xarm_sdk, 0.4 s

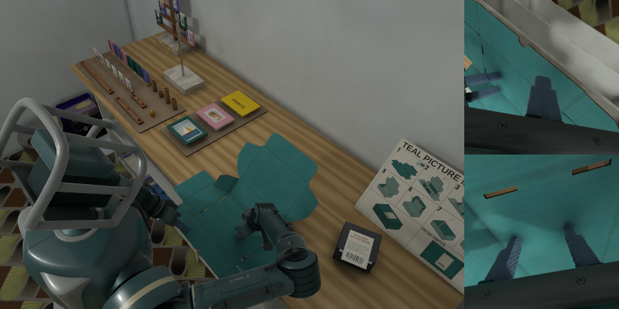R 461 -53 867, 2 36 -93, -100 4 0, 60. L 298 73 889, 41 -48 -77, -8 83 -56, 0. Base. Camera 10 -520 1941, 44 53 -73, 77 -64 0
right.set_servo_cartesian([461.2, -53.3, 867.4, -179.9, 21.0, -92.3])
right.set_gripper_position(467)
left.set_servo_cartesian([298.4, 73.0, 888.8, -144.1, 17.6, -162.0])
left.set_gripper_position(0)
base.move(0.0, 0.0, 0.0)

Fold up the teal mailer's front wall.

right.set_servo_cartesian([461.3, -55.0, 855.6, -179.8, 20.6, -92.2])
right.set_gripper_position(466)
left.set_servo_cartesian([266.5, 49.0, 872.3, -141.9, 13.4, -153.6])
base.move(-0.2, 0.0, 0.0)
